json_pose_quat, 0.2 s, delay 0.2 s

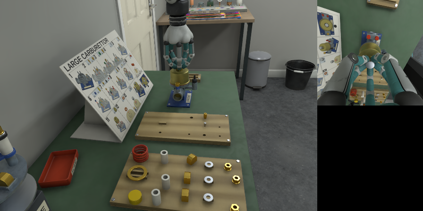R 655 -171 152, 0 0 -100, -88 47 0, 17, tips 0 -17 146, 16 -6 146, 10 13 146, -10 13 146, -16 -5 146. Base. Camera 298 615 492, 44 -74 -51, -88 -47 -7
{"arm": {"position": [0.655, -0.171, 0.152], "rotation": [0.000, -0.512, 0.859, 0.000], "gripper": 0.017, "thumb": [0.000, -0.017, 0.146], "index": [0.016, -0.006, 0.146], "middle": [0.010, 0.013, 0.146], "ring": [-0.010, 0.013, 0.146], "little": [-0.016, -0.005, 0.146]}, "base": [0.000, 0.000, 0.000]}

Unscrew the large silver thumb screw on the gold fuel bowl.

{"arm": {"rotation": [-0.001, -0.495, 0.869, 0.000], "gripper": 0.019, "thumb": [0.000, -0.018, 0.146], "index": [0.016, -0.007, 0.146], "middle": [0.010, 0.014, 0.146], "ring": [-0.010, 0.014, 0.146], "little": [-0.017, -0.005, 0.146]}}
